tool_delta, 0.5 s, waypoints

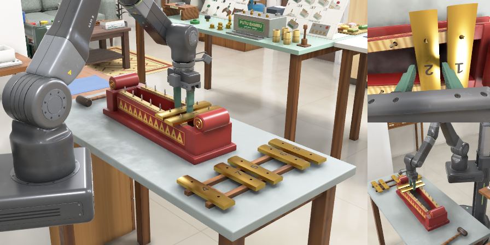R -3 544 1478, 0 100 0, 61 0 -79, 51. Base. Camera 1441, 0 37 93, 100 1 0

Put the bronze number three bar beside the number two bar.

R510520460500500501497 B500500500
